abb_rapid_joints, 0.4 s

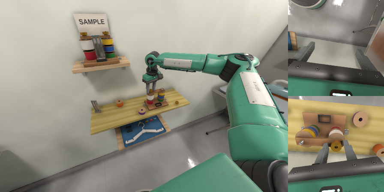R joints 109 46 -106 94 -77 87 -149, 624 -272 132, 0 1 -100, -25 97 1, 40. L joints 1 87 23 129 103 -110 41, 365 437 175, 0 0 -100, 0 100 0, 110. Torso joints 587. Base. Head -21 38. Camera 134 -31 510, 73 -29 -62, -36 -93 0
T_ROB_R: MoveAbsJ [108.7,46.2,-105.6,93.8,-77.1,86.7,-149.0], vmax, fine, tool0;
T_ROB_R: g_MoveTo 40.1;
T_ROB_L: MoveAbsJ [0.8,87.0,22.8,129.5,103.1,-110.0,41.2], vmax, fine, tool0;
T_ROB_L: g_MoveTo 110.0;
Set_torso [586.8];
Set_base [0.0,0.0,0.0];
Set_head [-21.3,38.2];

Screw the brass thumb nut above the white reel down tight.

T_ROB_R: MoveAbsJ [108.7,46.2,-105.6,93.8,-77.1,86.8,-149.0], vmax, fine, tool0;
T_ROB_R: g_MoveTo 22.1;
Set_base [0.0,0.2,0.0];
Set_head [-21.2,38.2];
